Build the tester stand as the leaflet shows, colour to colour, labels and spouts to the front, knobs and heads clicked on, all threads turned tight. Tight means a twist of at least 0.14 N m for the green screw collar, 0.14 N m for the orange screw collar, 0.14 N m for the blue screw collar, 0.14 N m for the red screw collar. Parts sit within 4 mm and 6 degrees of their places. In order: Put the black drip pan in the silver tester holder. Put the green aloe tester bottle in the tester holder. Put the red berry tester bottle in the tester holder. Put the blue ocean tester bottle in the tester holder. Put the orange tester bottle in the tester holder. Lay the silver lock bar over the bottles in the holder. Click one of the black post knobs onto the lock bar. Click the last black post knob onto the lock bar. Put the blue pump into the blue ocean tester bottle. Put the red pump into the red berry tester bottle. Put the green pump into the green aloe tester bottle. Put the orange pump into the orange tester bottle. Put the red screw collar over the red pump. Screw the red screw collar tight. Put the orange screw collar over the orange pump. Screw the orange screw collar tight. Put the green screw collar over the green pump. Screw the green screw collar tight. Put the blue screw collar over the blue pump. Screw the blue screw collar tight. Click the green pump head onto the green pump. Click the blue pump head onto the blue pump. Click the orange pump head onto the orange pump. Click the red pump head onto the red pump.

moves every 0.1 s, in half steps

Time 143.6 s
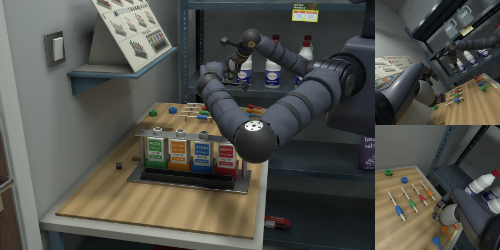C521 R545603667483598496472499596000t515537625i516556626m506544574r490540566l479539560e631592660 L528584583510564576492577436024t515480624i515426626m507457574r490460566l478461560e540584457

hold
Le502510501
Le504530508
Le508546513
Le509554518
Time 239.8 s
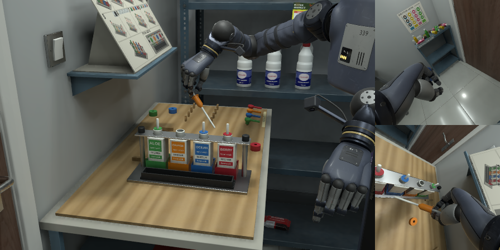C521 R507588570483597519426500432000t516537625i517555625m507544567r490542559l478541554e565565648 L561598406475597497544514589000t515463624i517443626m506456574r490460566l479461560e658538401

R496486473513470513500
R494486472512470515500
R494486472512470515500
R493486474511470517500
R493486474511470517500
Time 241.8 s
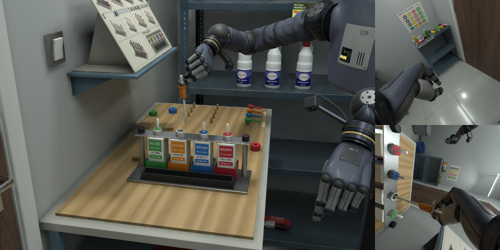C521 R498572543418551472532500405000t516537625i516555626m507545563r490543556l478541551e563561648 L561598406475597497544514589000t515463624i517443626m506456574r490460566l479461560e658538400

R496500495492470519500m500500502r500499501l501500501
R497502498492470516500r500499502l501500502
R496504499493476514500m500500503l501499502
R497508501494484513500t500505498r500499502
R500506500496492507500
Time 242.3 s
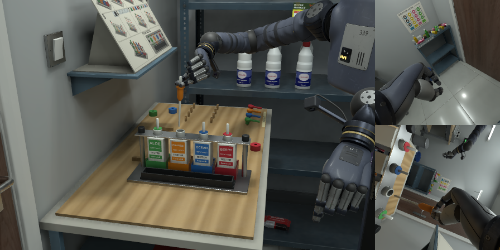C521 R497572542420537452551500414000t516537625i516555626m507545566r490542559l479540553e565560650 L561598406475597497544514589000t515463624i517443626m506456574r490460566l479461560e658538401

hold
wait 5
R502500501
hold
hold
R500500500500498500500
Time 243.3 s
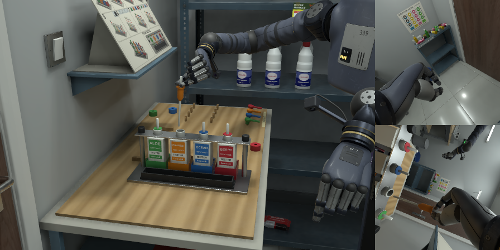C521 R498572542421537452552500414000t516537624i516555625m507545567r490541559l479540553e566561651 L561598406475597497544514589000t515463624i517443626m506456574r490460566l479461560e658538400

hold
R500502500
R500504500490500501500
R497508501483502501500
R496520502487502501500
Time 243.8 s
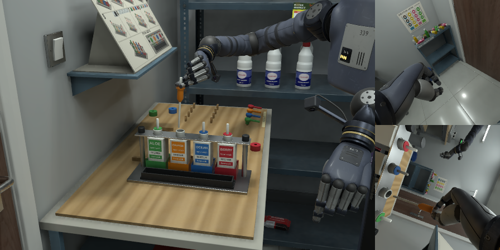C521 R497573542421534449552494415000t516537624i516555625m507545567r490541559l479540553e567563651 L561598406475597497544514589000t515463624i517443626m506456574r490460566l479461560e658538400

R497536501
R500554500
R500570500e514532493
R502596501t502506499i501494498
R497620501t503506499i502490497m500500499r500501499
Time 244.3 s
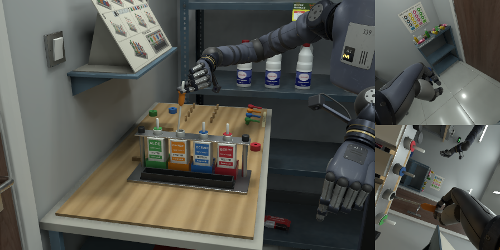C521 R499578542419526448552491415000t511543622i515561627m507545567r490541559l479540553e571570649 L563597406474597497544514589000t515463624i517443626m506456574r490460566l479461560e658537400

R481512499499500497500t504504499i502485496m500500498r499501498l500501499e500500500
R467498502m500500497
Rr500501498l500501498
hold
Rm499500499
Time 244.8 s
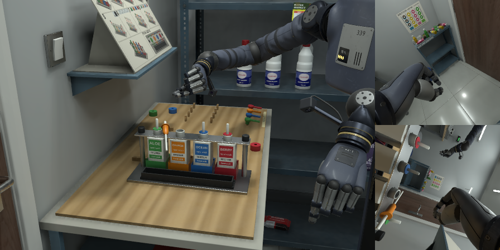C521 R495580542419527448552490415000t514542623i517552625m507545564r490543557l478541552e571571649 L560598406476597497544514589000t515463624i517443626m506456574r490460566l479461560e657537400

R507496500t502506498i501493497r500500499
Rt502503499i501495498m500501498r499501499l500501499
R492506502500500500500t501500500i500498499m500500501r499500500l500500501
Rm500499503r500499502l501499502
Ri500499500m500499504r500498503l501499503
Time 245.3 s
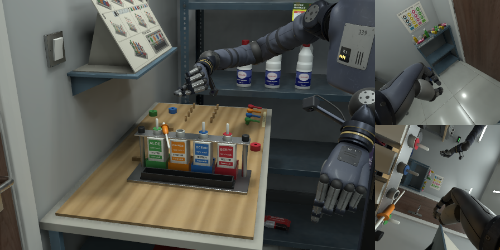C521 R496580542419526448552491415000t514541623i517553625m506545564r490543557l478541552e571571649 L560598406475597497544514589000t515463624i517443626m506456574r490460566l479461560e658537400

Rt501496501i500502501m500499506r500498506l501498505
Rt501501501i500498500m500499509r500498508l500498507
Rt501498501i500499500
Rt500489501i498511500
R502498501t500485500i498516500
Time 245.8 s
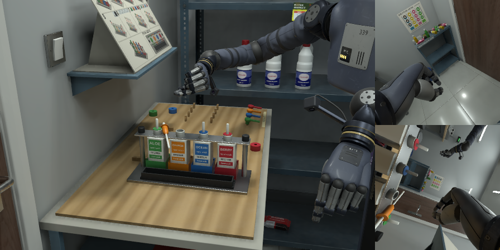C521 R496580542419526448552491415000t515538624i516554626m506543574r490540566l478539559e571570649 L561598406475597497544514589000t515463624i517443626m506456574r490460566l479461560e658537401

R504498501i499515500
R505498503
R515496510501502498500
R532490521502504497500
R530492520504506491500
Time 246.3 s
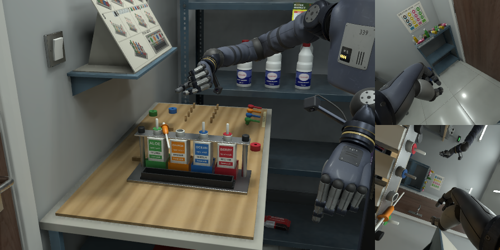C521 R500579545418528449550491414016t515525624i515569626m506543574r490540566l478539560e573566653 L561598406475597497544514589000t515463624i517443626m506456574r490460566l479461560e658537401

R517498511506512484500
R504502505505516482500
R499504502504518479500e489476502
R499506502504518476500
R498508503505522474500
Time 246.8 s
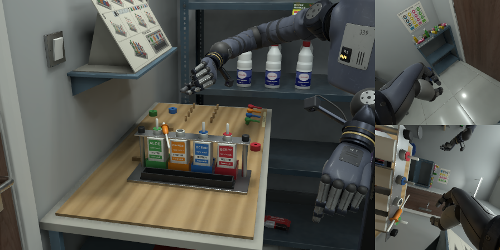C521 R502580547418544463535488407017t515525624i515569626m506543574r490540566l478539560e571557656 L561598406475597497544514589000t515463624i517443626m506456574r490460566l479461560e658537401

R497508505503524473500
R492508504502524472500
R492508504500524471500
R492508504499524473500
R492508504496522473500
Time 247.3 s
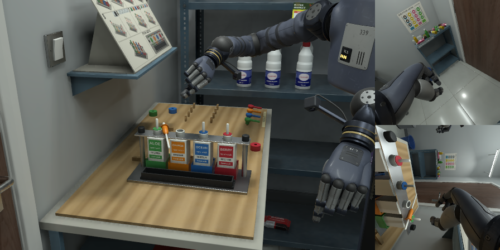C521 R500583549427565481510483402017t515525624i515569626m506543574r490540566l478539560e569564651 L561598406475597497544514589000t515463624i517443626m506456574r490460566l479461560e658537401

R491508506494522472500
R488510507494524472500
R488510507493524474500
R489510505491522474500
R488510507489522476500
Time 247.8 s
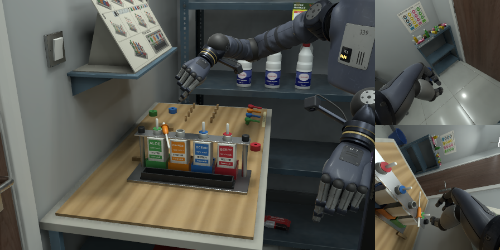C521 R498587551443581490483477404017t515525624i515569626m506543574r490540566l478539560e566568647 L561598406475597497544514589000t515463624i517443626m506456574r490460566l479461560e658537401

R487510508489522476500
R484512509487522477500
R484512509484524477500
R486514510484524477500
R485512512483522479500
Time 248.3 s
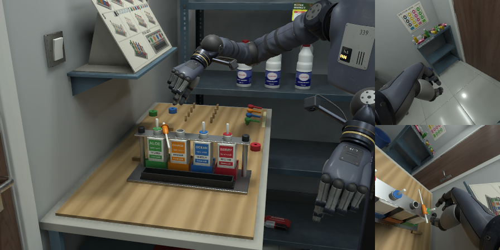C521 R495590553461591489457472414017t515525624i515569626m506543574r490540566l478539560e566571644 L561598406475597497544514589000t515463624i517443626m506456574r490460566l479461560e658537401

R483512511482522481500
R483516511481522482500
R484518513479522484500
R483518515479524484500
R483520515478524486500
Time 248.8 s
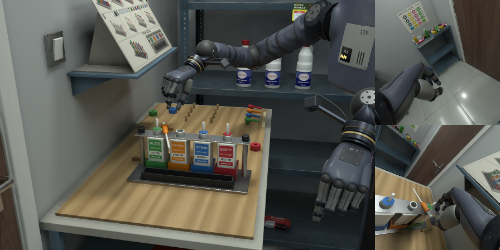C521 R491595556473594479435466432017t515525624i515569626m506543574r490540566l478539560e568575644 L561598406475597497544514589000t515463624i517443626m506456574r490460566l479461560e658537401

R484522516477522487500
R486520514476522489500
R488518511474524488500
R492516509475524491500
R493514507474522492500
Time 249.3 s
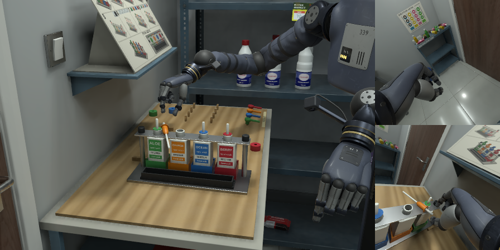C521 R487600559478590462418461457017t515525624i515569626m506543574r490540566l478539560e574581643 L561598406475597497544514589000t515463624i517443626m506456574r490460566l479461560e658537401

R495510504474522495500
R497508501476522496500
R498510499481518497500
R498512496487512498500
R498508496493506500500
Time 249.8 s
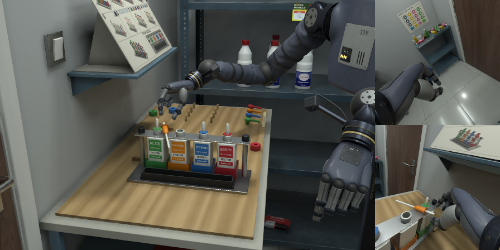C521 R486602559474582449411459480017t515525624i515569626m506543574r490540566l478539560e581590639 L561598406475597497544514589000t515463624i517443626m506456574r490460566l479461560e658537401

R499504497
hold
R500500500500500500500
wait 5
R498498499
hold
hold
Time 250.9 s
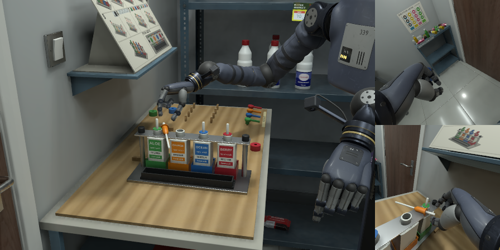C521 R486603558473581448411458481017t515525624i515569626m506543574r490540566l478539560e581591638 L561598406475597497544514589000t515463624i517443626m506456574r490460566l479461560e658537401

R494512494498500499500t500502500i500498500
R488524485t500506500i500494500
R489526483
R493520486t500505500i500494500
R496512492t500504500i500494500
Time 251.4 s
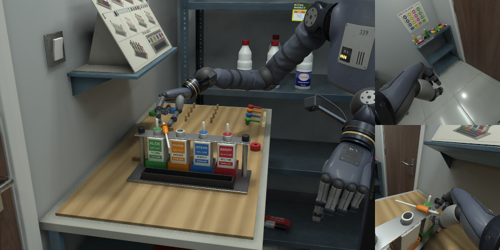C521 R483608555474581447411459481008t515530624i515564626m506543574r490540566l478539560e580593634 L561598406475597497544514589000t515463624i517443626m506456574r490460566l479461560e658537401

R498506496t500504500i500494500
Rt500504500i501494500
Rt500504500i501493500
Rt500504500i501494500
Rt500504500i501494499
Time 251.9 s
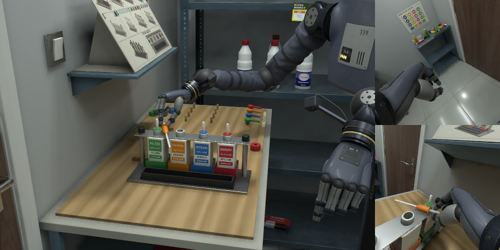C521 R483608554473581447411458481000t515535625i516556627m506543574r490540566l478539560e580594633 L561598406475597497544514589000t515463624i517443626m506456574r490460566l479461560e658537401

Rt500502499
Rt500507498i501492497m500500498r500500499l501500499
Rt501512496i501489496m500500497r500500497l501500497
Ri502489496m500500497
Rt502513496i502488496m500500497r500500497
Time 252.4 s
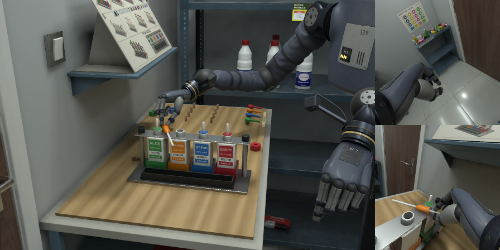C521 R483608554473581447411459481000t515536624i516553626m506543572r490540564l479539557e580594634 L561598406475597497544514589000t515463624i517443626m506456574r490460566l479461560e658537401

Rm500500497r500500497l501501497
Rm500500497
R501494498507498500500m500500497r500500497
R501488498516498501500m500500497r500501497l500500498
R501482496524500504500
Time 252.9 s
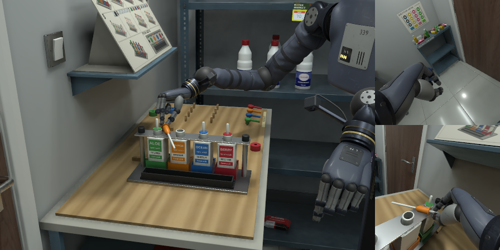C521 R483607554474584452411459478000t515536624i516553626m506543567r490540560l479540554e578593633 L561598406475597497544514589000t515463624i517443626m506456574r490460566l479461560e658537401

R502478494530500506500m500500497r500501497l500500498
R501476491534500506500
R501478491534500506500
R502478489534500506500m500501498r500501499l500501499
R502478487537500506500
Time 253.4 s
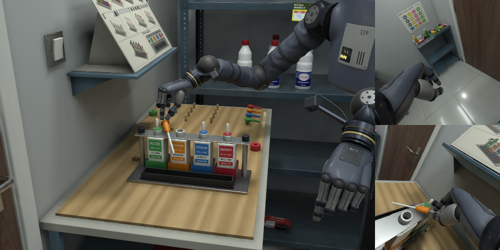C521 R483602553468593480413463466000t515536624i516553626m506544564r490541557l479540552e571591629 L561598406475597497544514589000t515463624i517443626m506456574r490460566l479461560e658537401

R503480485535500504500
R504478483534500506500m500501499r499501499l500501499
R508456474530494506500
R516436465527488503500
R522438471527486503500
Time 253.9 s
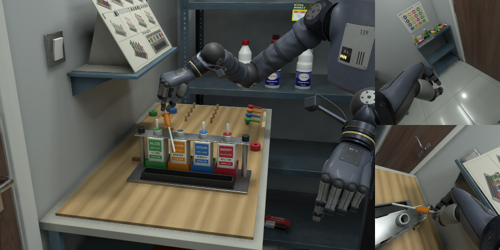C521 R485592548464593507417471453000t515536624i516553626m506545562r490542556l478542551e559586621 L561598406475597497544514589000t515463624i517443626m506456574r490460566l479461560e658537400

R525448481528482504500
R528454487530482506500
R527456489531482508500
R524460485529482510500
R523464484528482509500
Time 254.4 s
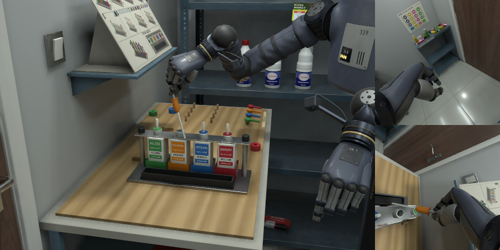C521 R492578544454585526428482433000t515536624i516553626m506545562r490542556l478542551e551578616 L561598406475597497544514589000t515463624i517443626m506456574r490460566l479461560e658537400

R522466486527482511500
R521470487528482512500
R517474489527482513500
R513478492526482515500
R511486495525482517500
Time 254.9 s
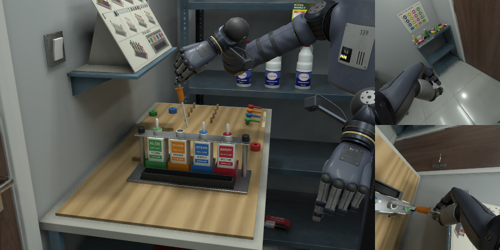C521 R496570541439570537443493418000t515536624i516553626m506545562r490542556l478542551e546572614 L561598406475597497544514589000t515463624i517443626m506456574r490460566l479461560e658537400

R511494495523482516500
R507502497518486512500
R504510498511492509500
R503508499504496505500t503513496r500501500
R500504500
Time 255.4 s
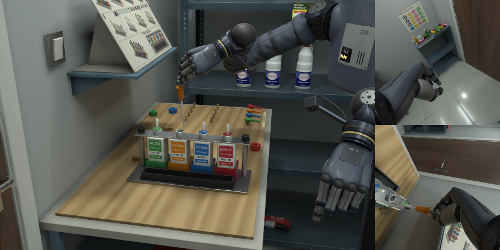C521 R498570541428558539452500412000t515536624i516553626m506545562r490542556l478542551e546571616 L561598406475597497544514589000t515463624i517443626m506456574r490460566l479461560e658537401

hold
hold
hold
R500504500497500505500
R501506498492500509500e508504513
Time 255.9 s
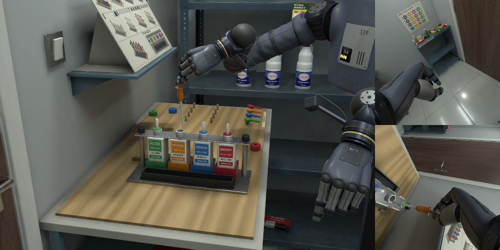C521 R497570540427557538452498412000t515537624i516553626m506545562r490543556l478542551e547572617 L561598406475597497544514589000t515463624i517443626m506456574r490460566l479461560e658537401

R501506498492500509500
R501506498494500506500
R501504498496500502500
hold
hold
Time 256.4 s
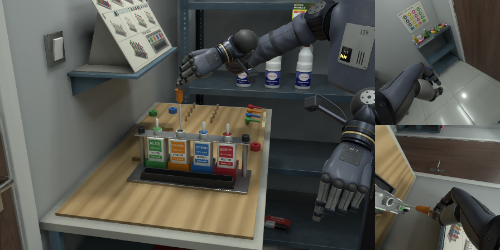C521 R497572540425556536452492412000t515537624i516553626m506545562r490543556l478542551e548573619 L561598406475597497544514589000t515463624i517443626m506456574r490460566l479461560e658537401

hold
hold
R502502501502500501500
R501506498503500502500
R501514498503500502500
R501524498
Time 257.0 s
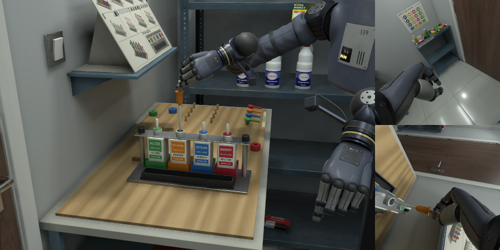C521 R498574540424554537453493412000t515537624i516553626m506545562r490543556l478542551e549574618 L561598406475597497544514589000t515463624i517443626m506456574r490460566l479461560e658537400

R502546501
R502564501
R500570500
R499566502
R500554500
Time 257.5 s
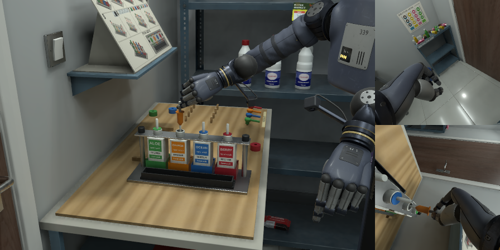C521 R498591540424554537453493412000t515537624i516553626m506545562r490543556l478542551e554580621 L561598406475597497544514589000t515463624i517443626m506456574r490460566l479461560e658537400

R500540500
R502532501
R502528501
R500530500
R500532500
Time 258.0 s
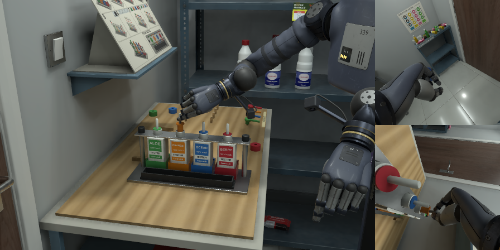C521 R498600540424554537453493412000t515537624i516553626m506545562r490543556l478542551e557583622 L561598406475597497544514589000t515463624i517443626m506456574r490460566l479461560e658537400

R500530500e505504503
R500522500
R500512500
R500508500
hold
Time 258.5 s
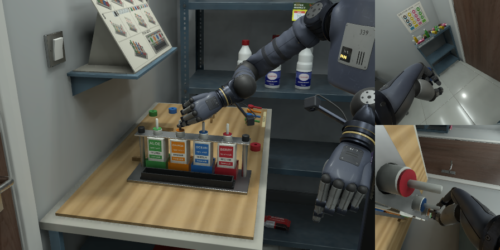C521 R498604540424554537453493412000t515537624i516553626m506545562r490543556l478542551e559584622 L561598406475597497544514589000t515463624i517443626m506456574r490460566l479461560e658537401

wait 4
Rt501506498i501494498
R503498499t499500500i500499500
Rt500498500i500501500
R506496499t500497500i500503500
R519486493499496497500t501496500i500503500
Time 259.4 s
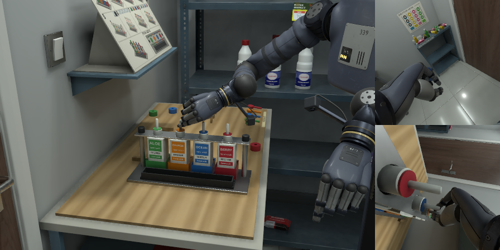C521 R498604540424554537453493412001t515534625i516553626m506545562r490543556l478542551e559585622 L561598406475597497544514589000t515463624i517443626m506456574r490460566l479461560e658537401

R534474489497492493500t500493500i498513500m500499503r500499502l500499501
R542470499494484487500t500486500i498521500m500499506r500497503l501498505
R542472513492476480500t500479500i499525499m500500507r500499505l500499504
R540472529492474476500t500479500i500523499m500499506r500499503l501498504
R543474541493474474500t500487499m500501504r500500502l501499505
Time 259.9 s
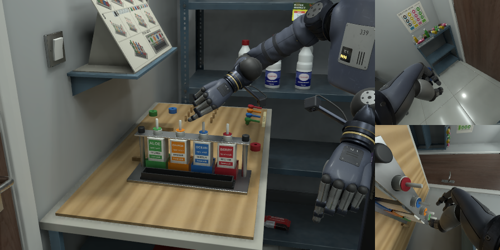C521 R509597541428566521467494406033t515514625i515579626m506544569r490541560l478540555e559578632 L561598406475597497544514589000t515463624i517443626m506456574r490460566l479461560e658537401

R547480546495472475500m500499504r500501504l501499504
R548488547495472475500m500500503r500501504
R553504547498472474500
R557520548498474474500m500500501r500500502l500500501
R561536546499474473500r500499501
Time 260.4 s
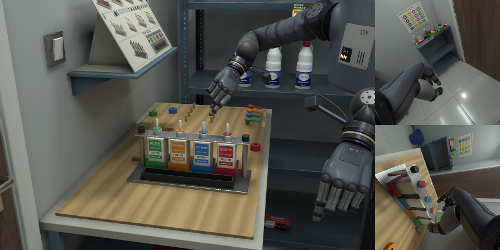C521 R524597553442581502491496400042t515508624i515585626m506544574r490542565l479539559e569559654 L561598406475597497544514589000t515463624i517443626m506456574r490460566l479461560e658537401

R563548542501472474500
R565558543502472475500r500499501
R565564543503474473500
R561562546503474473500
R555556547505474474500
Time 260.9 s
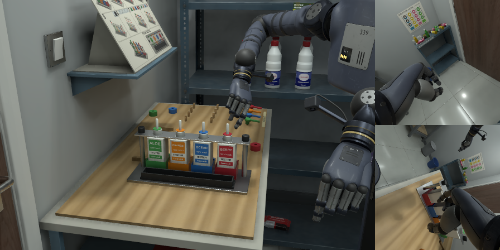C521 R542612564464593492516497401042t515508624i515585626m506544574r490540566l479539560e579546663 L561598406475597497544514589000t515463624i517443626m506456574r490460566l479461560e658537401

R553552547507474476500
R552548549509472475500
R549544549511472476500
R546542550510472478500
R541542547512474479500
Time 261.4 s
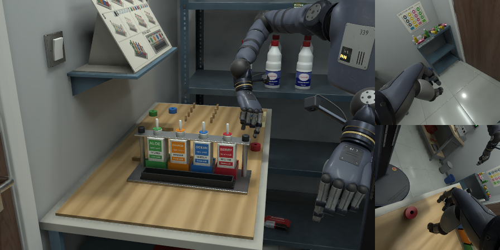C521 R557625578487599493540499409042t515508624i515585626m506544574r490540566l479539560e582543665 L561598406475597497544514589000t515463624i517443626m506456574r490460566l479461560e658537401

R538542540512476479500
R526538527510480485500
R513532513507488490500
R506518506503494495500
hold
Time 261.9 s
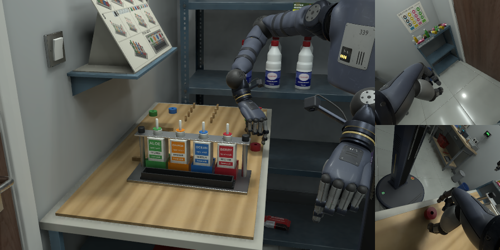C521 R563635584500600499554500416042t515508624i515585626m506544574r490540566l479539560e580548663 L561598406475597497544514589000t515463624i517443626m506456574r490460566l479461560e658537401

R502500501
hold
R500500500
hold
hold
R500514500t500506501i500496500
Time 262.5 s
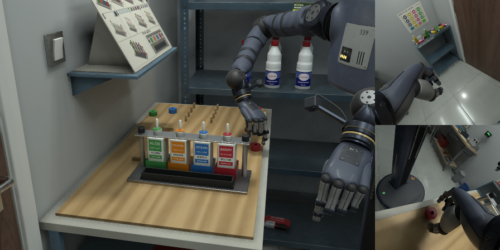C521 R563635585500600500554500416042t515508624i515585626m506544574r490540566l479539560e580548663 L561598406475597497544514589000t515463624i517443626m506456574r490460566l479461560e658537401

R499530502
R499532502i500496500
R500524500t500503500i500495500
R500516500t500502500i500495500
Rt500502500i500495500
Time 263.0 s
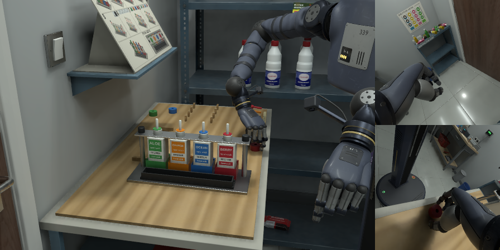C521 R563642585500600500554500416031t515515625i515578626m506544574r490540566l479539560e579552662 L561598406475597497544514589000t515463624i517443626m506456574r490460566l479461560e658537401

R500502500t500503500i500495500
Rt500504500i500495500
Rt500504500i500494500
Rt500505500i500494500
Rt500505500i500494500
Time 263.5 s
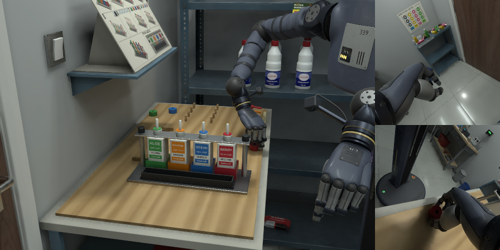C521 R563642585500600500554500416022t515520625i515570626m506544574r490540566l479539560e579552662 L561598406475597497544514589000t515463624i517443626m506456574r490460566l479461560e658537401

Rt500505500i500494500
Rt500503499i500496499
Rt500509498i501491498m500500498r500500498l500501498
Rt501514497i502486496m500500497r500500497l501500497
Rt501515497i502486496m500500497l501501497
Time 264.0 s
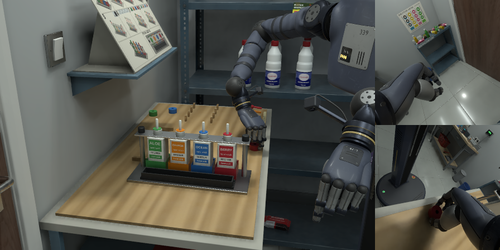C521 R563642585500600500554500416020t515521624i515568626m507544572r490540564l479539558e579552662 L561598406475597497544514589000t515463624i517443626m506456574r490460566l479461560e658537401

R499496497t501516497i502485496m500500497r500500497l501501497
R492476487502498501500m500500497r500500497
R483454472500494500500m500500497l500500498
R473440451501492498500m500500497r500500497l500500498e470512480
R462438434501492498500e456522468
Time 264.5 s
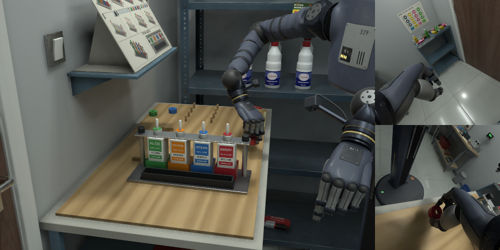C521 R558631577500600500558500418020t515521625i516568625m507544567r490540560l479540554e576553660 L561598406475597497544514589000t515463624i517443626m506456574r490460566l479461560e658537400

R458436426500492500500m500500497r500501497l500501498
R461434426500492500500
R465430426500492500500m500500497r500501498l500501498
R467430427500492500500
R466430429500492500500
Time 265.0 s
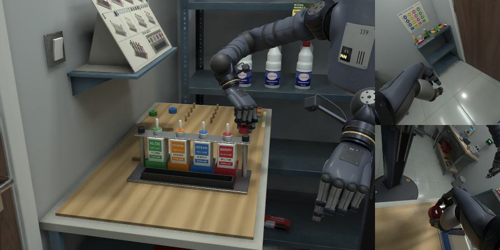C521 R548613556500600500564500423020t515521625i515568625m507544564r490541557l478541552e561560647 L561598406475597497544514589000t515463624i517443626m506456574r490460566l479461560e658537401

R466428429500492500500m500501499r499501499l500501499
R462428431500492500500
R460428435500492500500
R455430438500492500500e447480428
R456436444500492500500
